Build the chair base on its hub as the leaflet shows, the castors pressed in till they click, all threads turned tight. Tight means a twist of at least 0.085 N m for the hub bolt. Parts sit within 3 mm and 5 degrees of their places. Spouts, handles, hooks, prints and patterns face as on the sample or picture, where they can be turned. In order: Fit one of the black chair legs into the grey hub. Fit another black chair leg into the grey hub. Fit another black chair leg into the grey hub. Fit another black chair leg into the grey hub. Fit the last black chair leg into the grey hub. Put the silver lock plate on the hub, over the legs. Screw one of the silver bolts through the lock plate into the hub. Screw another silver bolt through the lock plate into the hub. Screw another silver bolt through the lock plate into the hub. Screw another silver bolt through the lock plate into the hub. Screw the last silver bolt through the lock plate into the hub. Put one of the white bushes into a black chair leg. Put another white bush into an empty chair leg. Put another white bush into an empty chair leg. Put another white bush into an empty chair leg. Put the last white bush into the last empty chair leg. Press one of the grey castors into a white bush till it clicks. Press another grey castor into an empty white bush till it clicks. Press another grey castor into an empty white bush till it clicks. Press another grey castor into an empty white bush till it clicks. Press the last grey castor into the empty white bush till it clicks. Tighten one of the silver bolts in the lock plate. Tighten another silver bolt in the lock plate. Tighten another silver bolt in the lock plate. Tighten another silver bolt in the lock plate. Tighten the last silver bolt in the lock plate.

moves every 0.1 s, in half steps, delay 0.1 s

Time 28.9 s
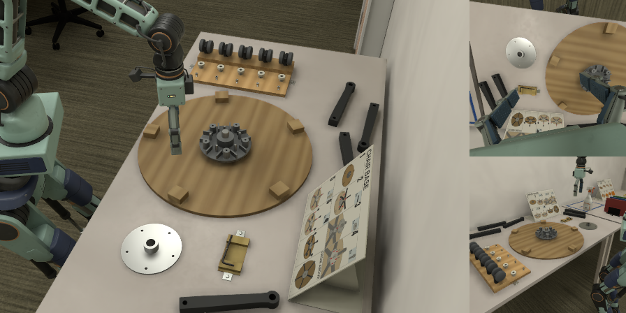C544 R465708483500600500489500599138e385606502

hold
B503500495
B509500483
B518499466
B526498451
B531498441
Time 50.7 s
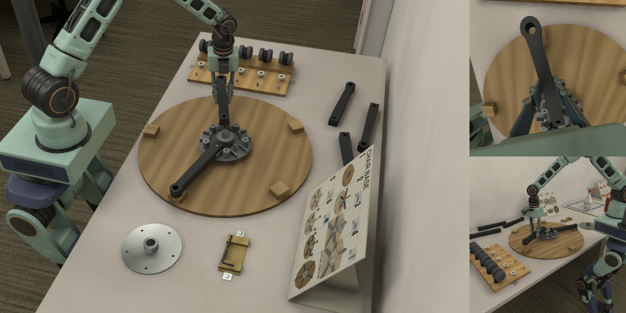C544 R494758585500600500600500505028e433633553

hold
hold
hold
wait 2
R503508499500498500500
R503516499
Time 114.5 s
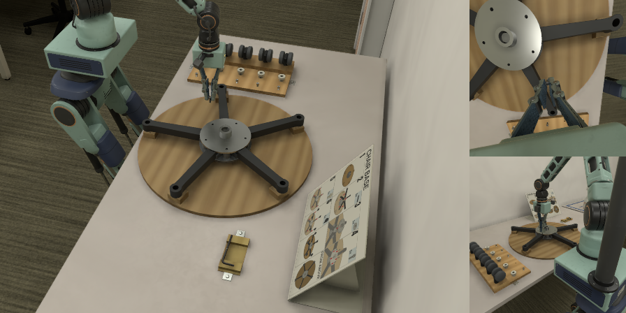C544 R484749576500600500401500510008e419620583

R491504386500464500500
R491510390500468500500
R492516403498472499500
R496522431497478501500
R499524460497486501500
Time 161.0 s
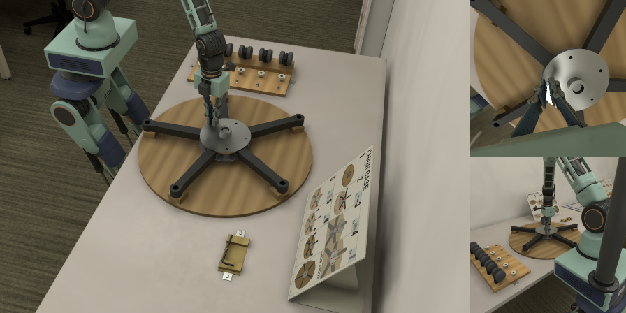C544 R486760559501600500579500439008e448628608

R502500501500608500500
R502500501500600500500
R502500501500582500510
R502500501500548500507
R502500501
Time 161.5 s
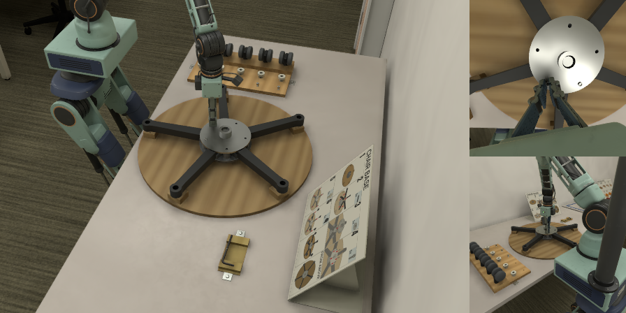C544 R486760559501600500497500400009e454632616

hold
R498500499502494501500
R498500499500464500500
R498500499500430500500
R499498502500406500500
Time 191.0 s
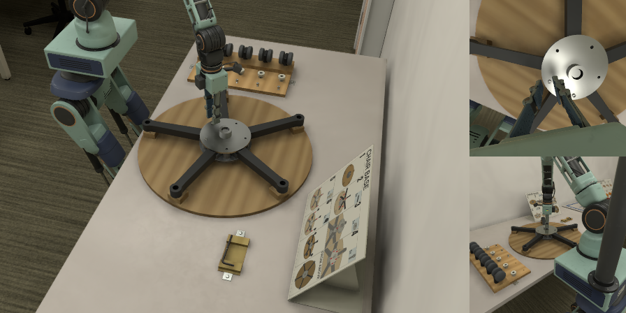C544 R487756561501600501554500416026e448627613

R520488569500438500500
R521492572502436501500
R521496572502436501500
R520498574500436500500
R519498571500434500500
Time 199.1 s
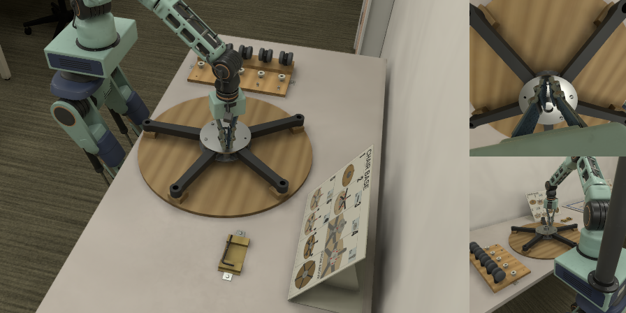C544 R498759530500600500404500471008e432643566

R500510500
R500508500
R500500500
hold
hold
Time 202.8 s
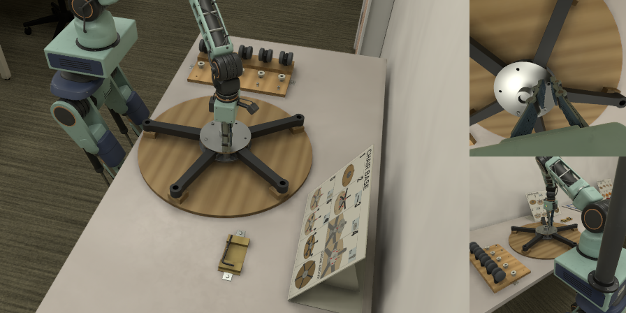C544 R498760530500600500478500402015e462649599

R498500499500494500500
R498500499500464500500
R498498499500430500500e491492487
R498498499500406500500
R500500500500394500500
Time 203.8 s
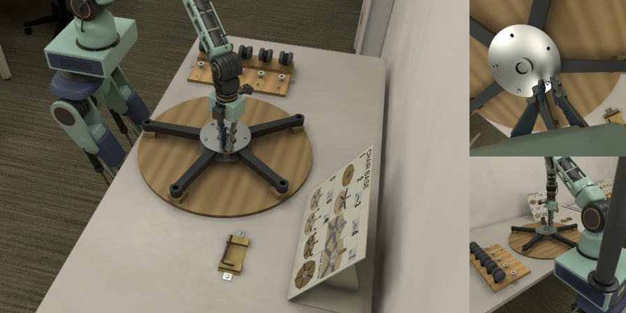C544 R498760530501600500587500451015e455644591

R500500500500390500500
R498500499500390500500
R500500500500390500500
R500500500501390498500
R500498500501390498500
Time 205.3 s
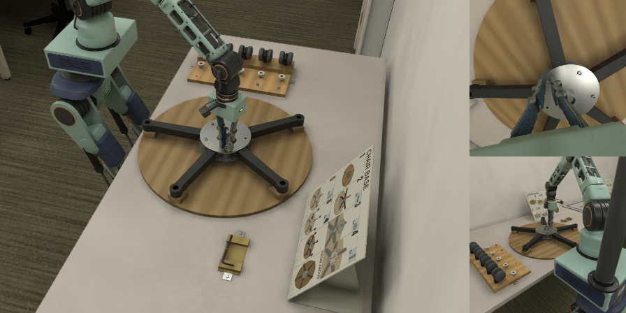C544 R498760530500600500413500549015e436641571

R498500499500400500500
R500500500500416500500
R500500500500450500500
hold
hold
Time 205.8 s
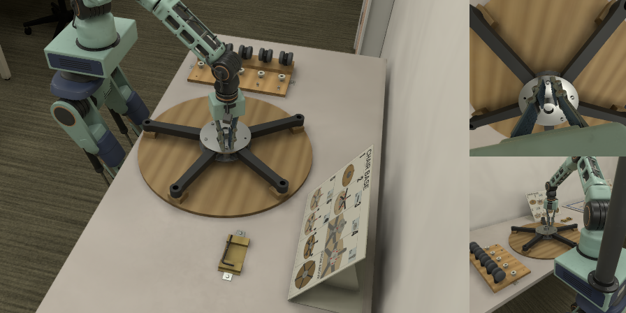C544 R498760530501600500405501470015e431643565

R500500500500500500485
hold
hold
hold
hold
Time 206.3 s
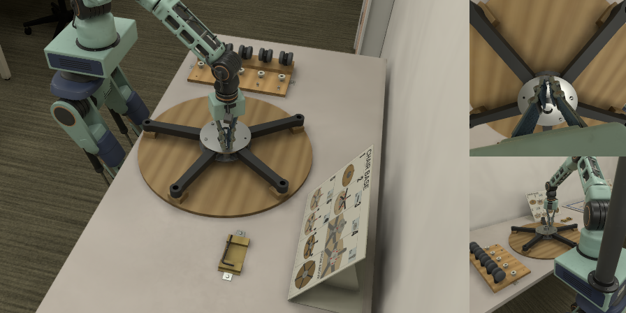C544 R498760530500600500405500469008e431643565

hold
hold
hold
R500500500500536500500
R500500500500572500500
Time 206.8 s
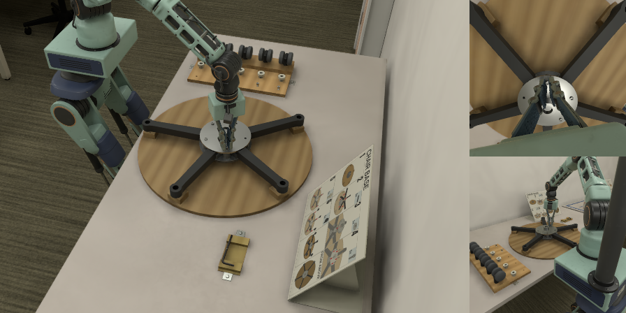C544 R498760530500600500405500469008e431643565

R500500500500594500500
R500500500500604500500
R500500500500608500500
R500500500500610500500
R500500500502610501500
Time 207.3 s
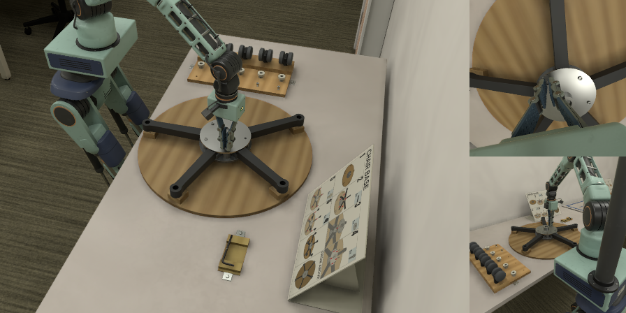C544 R498760530501600500415501553008e436641571

R500500500502612501500
R500500500499612502500e529498532
R502500501499610502500
R502500501499610502500
R502500501500610500500
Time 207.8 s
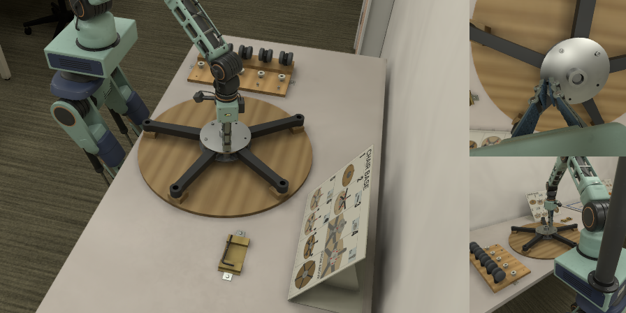C544 R498760530501600500503500600008e443640578

R502500501502610501500
R502500501502610501500
R501500503500612500500
R501500503499610502500
R501500503500610500500
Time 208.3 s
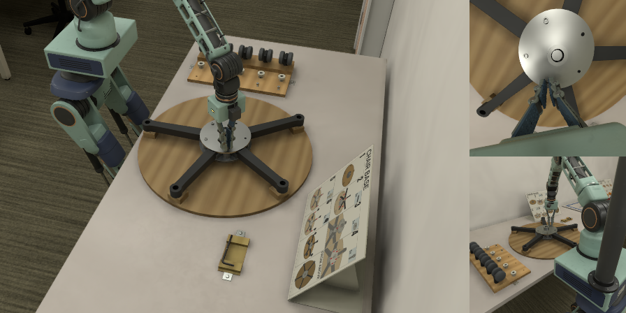C544 R498760530501600500588499548008e449641585

R501500503500610500500
R502500501502612501500
R502500501502610501500
R501500503499610502500
R501500503499610502500
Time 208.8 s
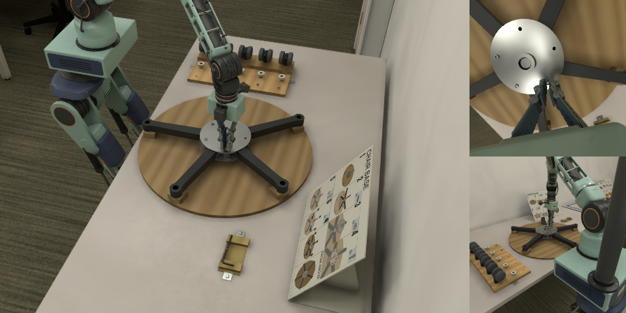C544 R497760530501600501585500448008e455644591

R502500501500612500500
R502500501500610500500
R503500502500600500500
R503500502500582500510
R503500502500548500508
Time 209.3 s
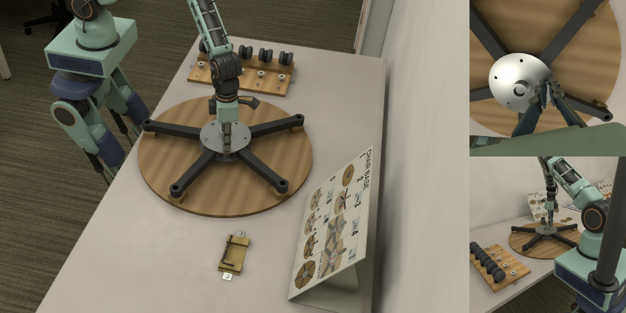C544 R497760530501600500500500400008e460648597

hold
hold
R497500498500494500500
R498500499500464500500e498498496
R498500499500430500500
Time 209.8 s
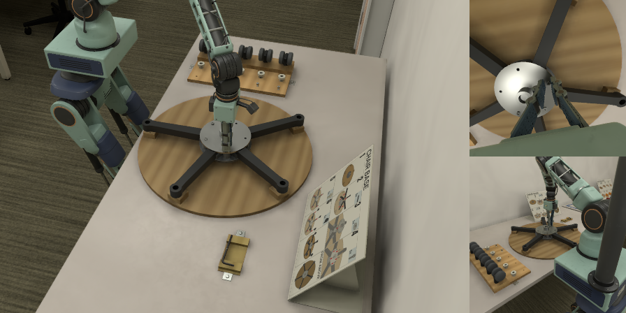C544 R498760530501600500481500402016e461649598

R500500500500406500500
R500500500500394500500
R500500500500390500500
R500500500500390500500
R500500500500390500500
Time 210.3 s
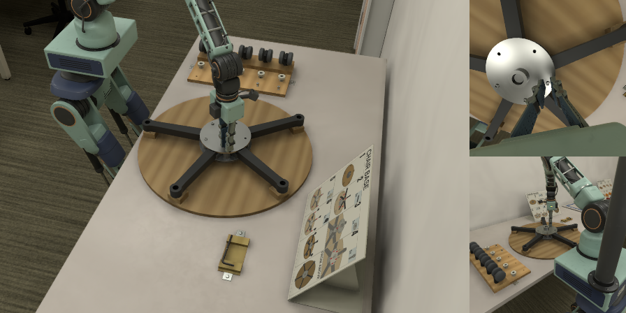C544 R498760530500600500562500421016e457645594

R500498500500390500500
R500500500500390500500
R498500499501390498500
R498500499501390498500
R500500500500388500500
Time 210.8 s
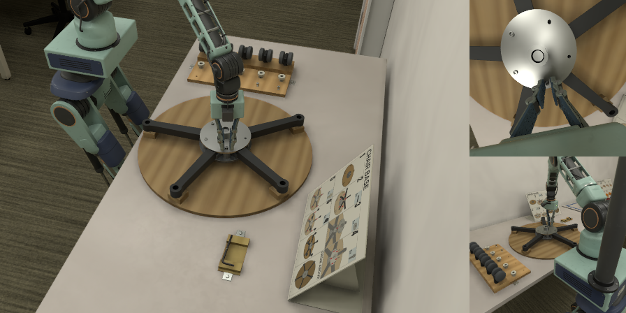C544 R498760530501600500599499514016e451642587

R502500501500390500500
R500500500500390500500
R498500499500390500500
R500500500500390500500
R500500500500390500500
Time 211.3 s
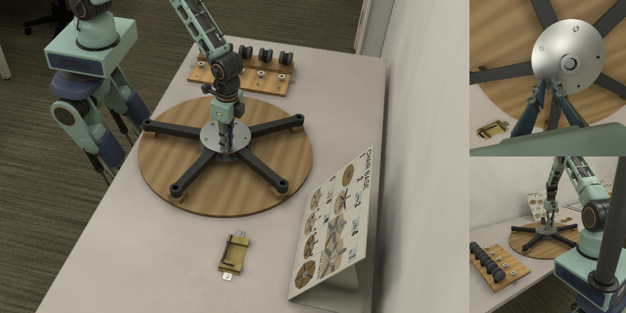C544 R498760530500600500537500593016e445640580

R500500500500390500500
R500500500500390500500
R500500500500390500500
R499502502500388500500
R500502500502388501500
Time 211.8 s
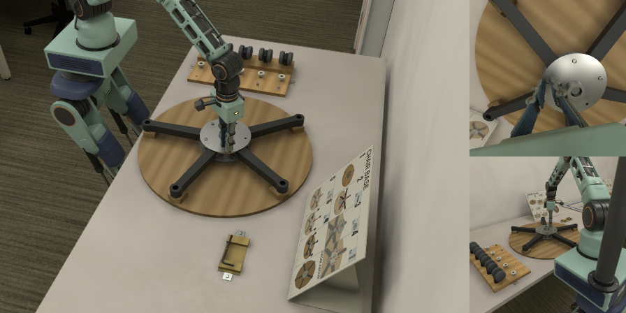C544 R498760530500600500439501579016e439641573

R500500500502390501500
R500500500501392498500
R497500501501400498500
R498500499500414500500
R501500498500450500500
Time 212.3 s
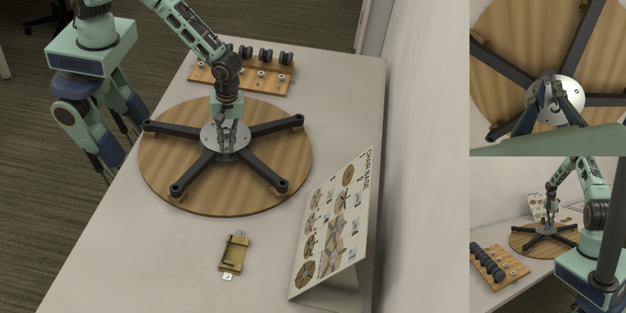C544 R498760530500600500401500490016e433643566

hold
R500500500
R499500502500500500484
hold
hold
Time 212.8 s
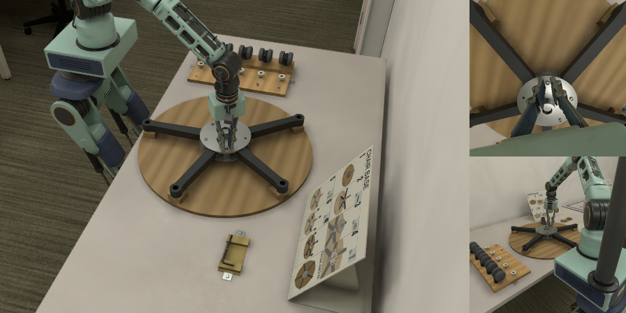C544 R498760530500600500405500468013e432643565

hold
hold
hold
hold
hold
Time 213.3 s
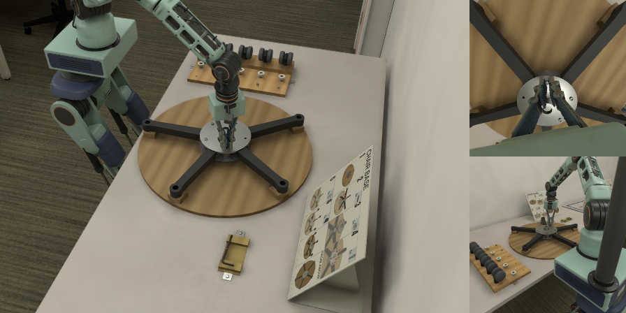C544 R498760530500600500405500468008e432643565

R500500500500536500500
R500500500500572500500
R500500500500594500500
R500500500500604500500
R500500500500610500500
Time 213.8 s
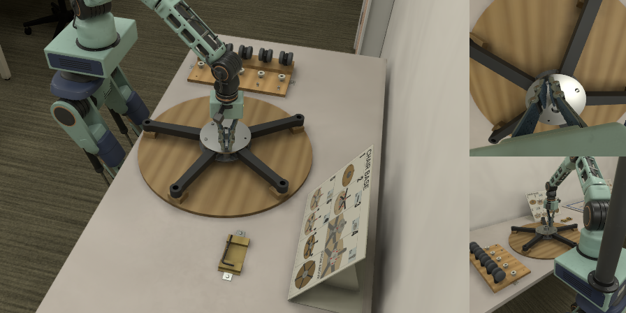C544 R498760530501600500401501512008e434642568

R500500500499610502500
R500500500499612502500
R500500500499610502500
R500500500500610500500
R500500500500612500500
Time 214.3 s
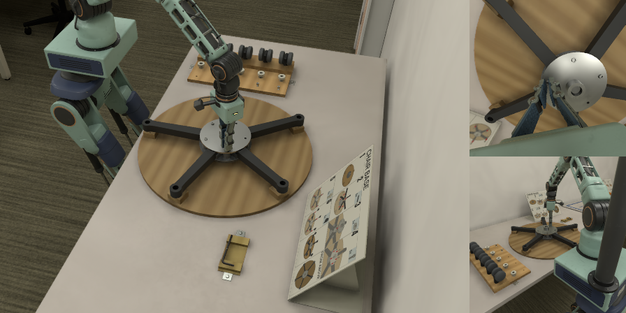C544 R498760530501600500460500592007e440640575

R500500500502610501500
R499500502502610501500e530504531
R499500502501610503500
R501500503499610502500
R501500503499610502500
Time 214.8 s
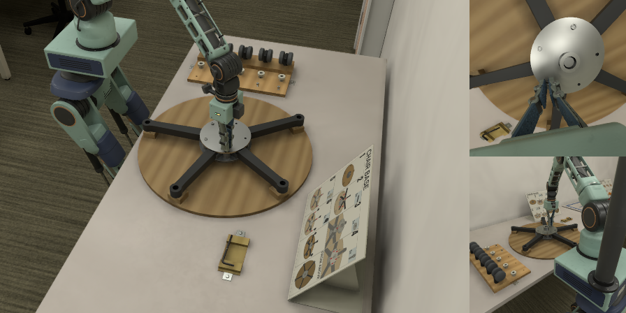C544 R498760530501600500560499580008e447641582

R501500503502610501500
R501500503502610501500
R501500503500610500500
R501500503499610502500
R501500503501610503500
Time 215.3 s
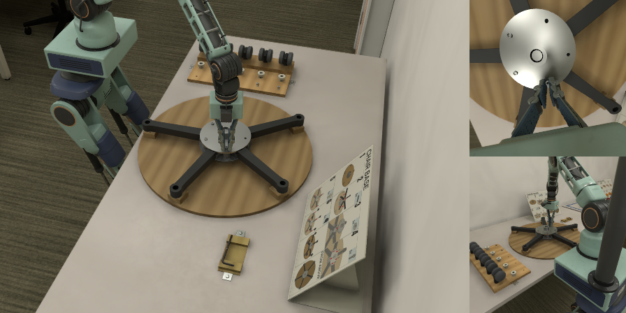C544 R497760529501600500599499488008e453643589

R502500504502610501500
R502500504500610500500
R502500504500610500500
R503500502500610500500
R503500502500600500500
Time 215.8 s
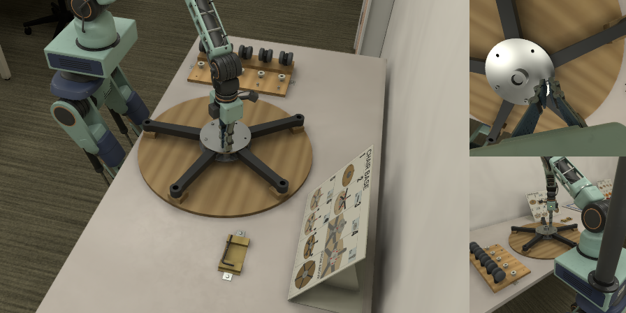C544 R497760530501600500540500408008e459646595

R503500502500582500510
R503500502500548500508
R502500501502516501500
hold
R497500498500494500500
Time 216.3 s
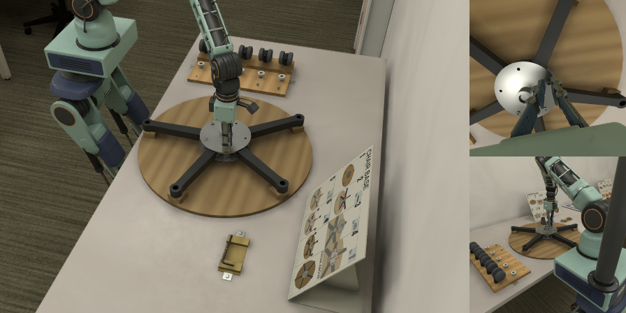C544 R498760530501600500481501402016e462649599

R497502501500464500500
R500500500500430500500
R500500500498406499500
R500500500498396499500
R500500500500390500500
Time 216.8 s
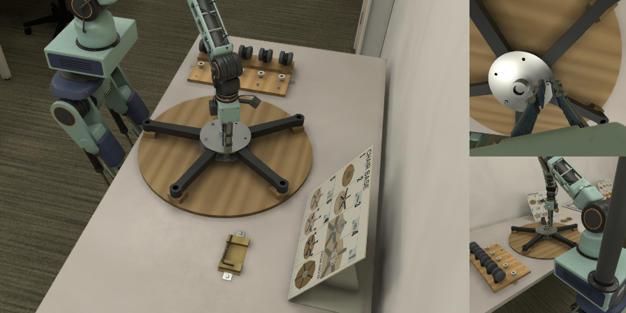C544 R498760530501600500526500404016e459647596

R500500500500390500500
R500500500500390500500
R500500500500390500500
R500500500500390500500
R500500500500390500500
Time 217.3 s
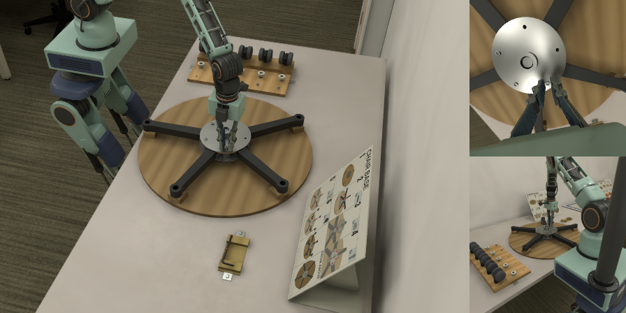C544 R498760530500600500597500474016e454643590

R500500500501390498500
R498500499501390498500
R498500499500388500500
R500500500500390500500e484498481
R502500501500390500500
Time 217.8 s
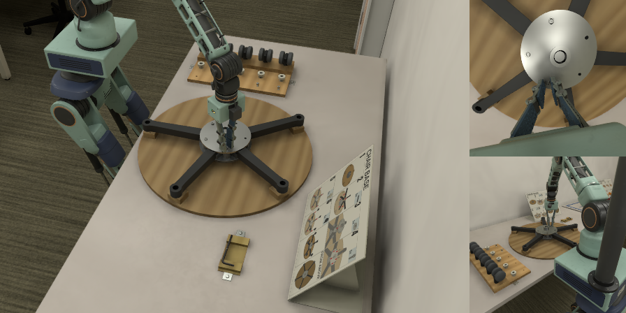C544 R497760530501600500571500571016e447641583

R500500500500390500500
R498500499500390500500
R500500500500390500500
R500500500500390500500
R500500500500390500500
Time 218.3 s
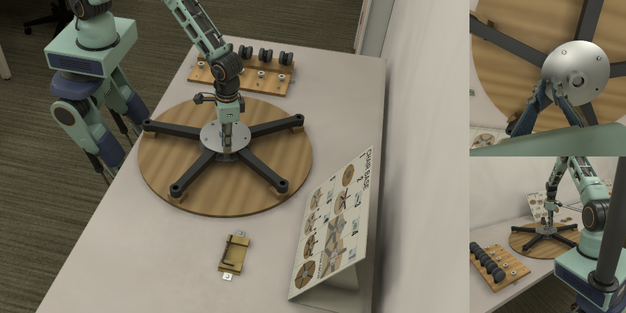C544 R498760530500600500474500597016e442640576

R498500499500388500500
R500500500500390500500
R500500500500390500500
R500500500501392498500
R500500500501402498500
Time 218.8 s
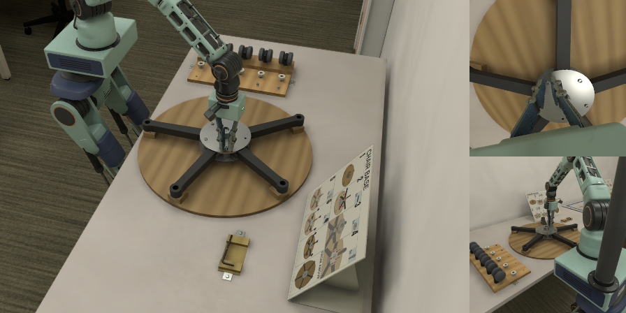C544 R498760530500600500403500525016e436642569

R500502500500416500500
R500502500500450500500
R500500500500482500500
hold
R500500500500502500484
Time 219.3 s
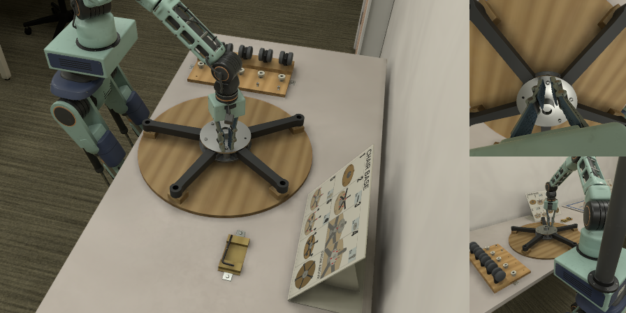C544 R498760530501600500406501466016e432643565

hold
R500500500500500500500
hold
hold
hold
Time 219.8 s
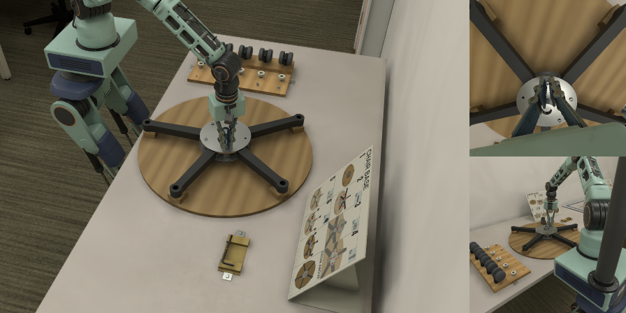C544 R498760530501600500406501466008e432643565

hold
hold
R500500500500536500500
R500500500500572500500
R500500500500594500500
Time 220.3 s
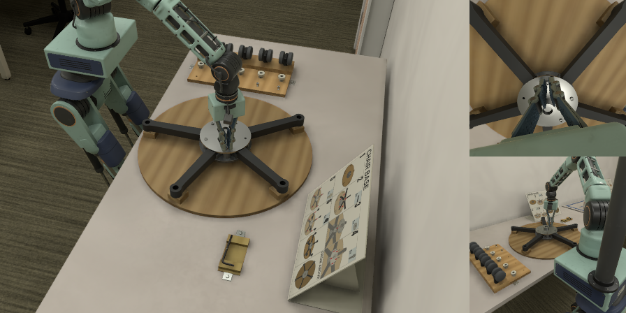C544 R498760530501600500403501476008e432643566

R500500500500604500500
R500500500499610502500
R500500500501610503500
R500500500502610501500
R500500500500610500500
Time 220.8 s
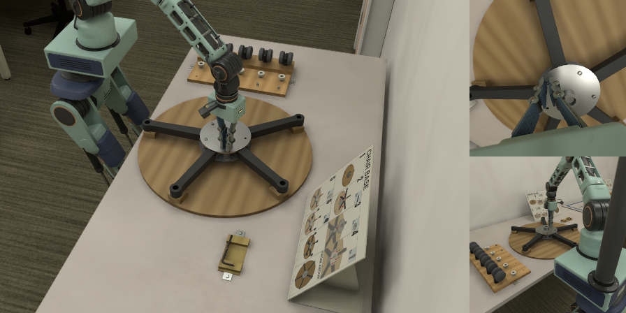C544 R498760530500600500425500566008e438641572

R502500501499610502500
R502500501499612502500
R502500501499612502500
R502500501500610500500
R502500501500610500500
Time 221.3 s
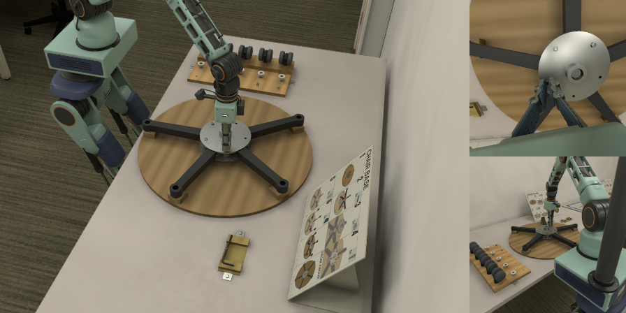C544 R498760530500600500521500598008e444641579

R502500501500610500500
R502500501500610500500
R502500501500610500500
R502500501500610500500
R502500501500610500500
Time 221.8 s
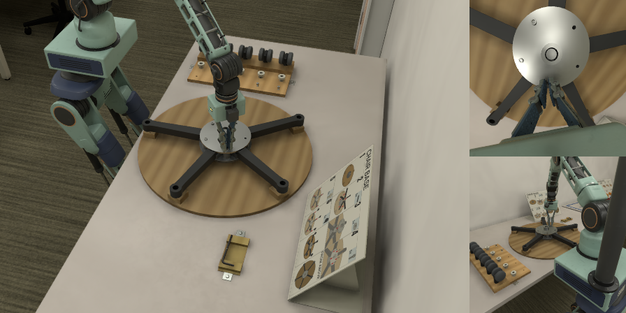C544 R498760530501600500595499531008e450642586

R502500501502612501500
R502500501502610501500
R501500503499610502500
R501500503499610502500
R502500501500610500500
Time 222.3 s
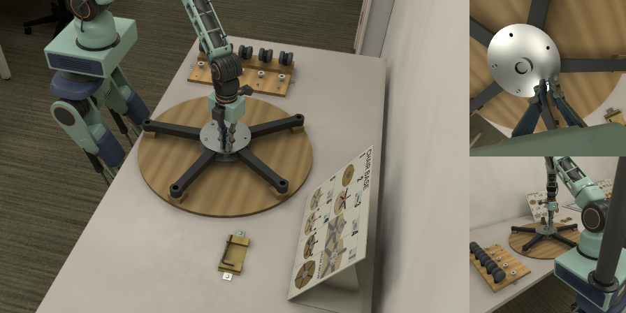C544 R497760530501600500575500434008e456645592

R502500501500608500500e524520526
R502500501500598500500
R503500502500584500510
R503498502500550500508
R501500503
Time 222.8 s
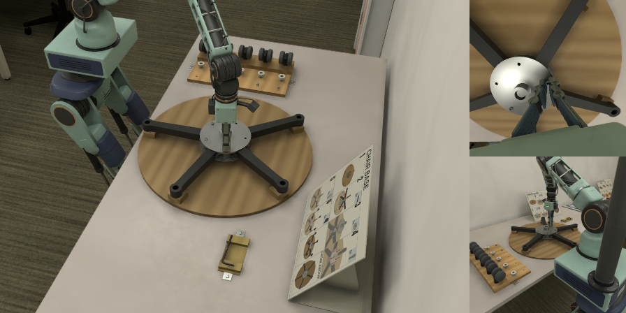C544 R498760530501600500490500401009e461649598

hold
R497500498499494502500
R498500499500464500500
R500502500500430500500
R498500499500406500500
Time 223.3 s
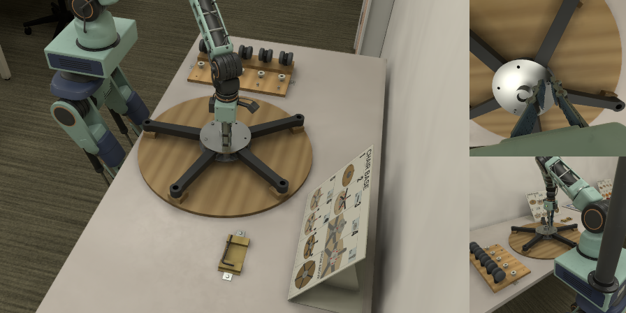C544 R498760530501600500494500400016e461649598

R502500501500396500500
R501498498500390500500
R500500500500390500500
R500500500500388500500
R500500500500390500500
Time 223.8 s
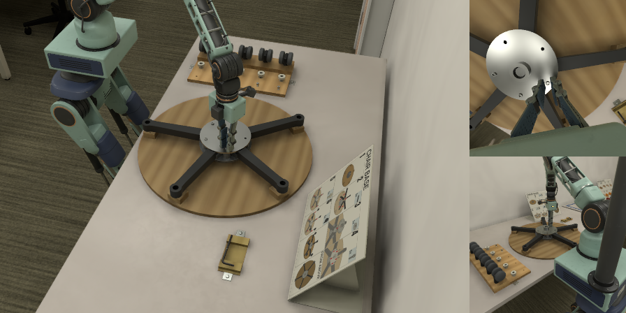C544 R498760530500600500579500438016e456645592

R498500499501390498500
R498500499501390498500
R500500500500388500500
R500500500500390500500
R500500500500390500500
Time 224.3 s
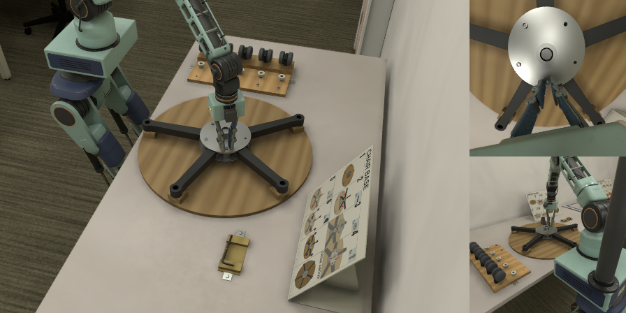C544 R498760530501600500593499538016e450642585

R500500500500390500500
R500500500500390500500
R500500500500390500500
R500500500500390500500
R500500500500388500500
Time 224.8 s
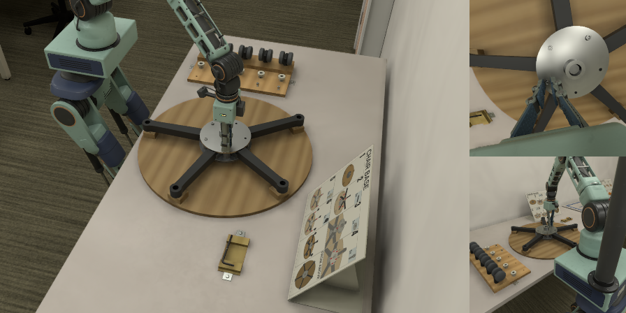C544 R498760530500600500514500599016e444641579

R500500500501390498500
R499500502501390498500
R497500501500390500500e484502481
R500500500500390500500
R501500498500390500500
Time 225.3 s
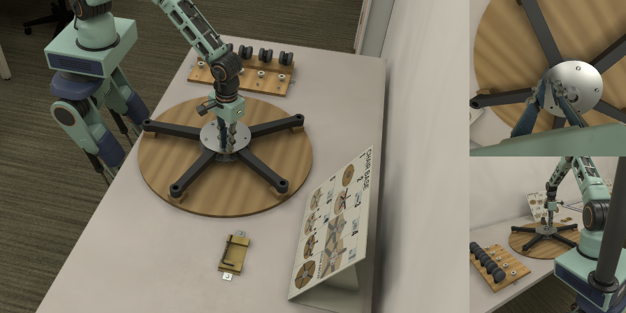C544 R497760530501600500421500562016e438641572

R499500497500392500500
R500500500500400500500
R499502502500414500500
R500500500500450500500
R500500500
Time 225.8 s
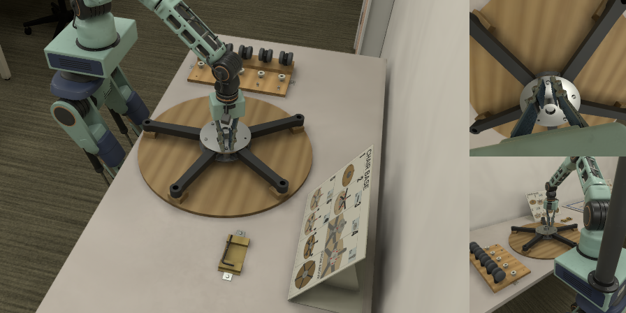C544 R498760530500600500404500471016e433643566

hold
R500500500500500500484
hold
hold
hold
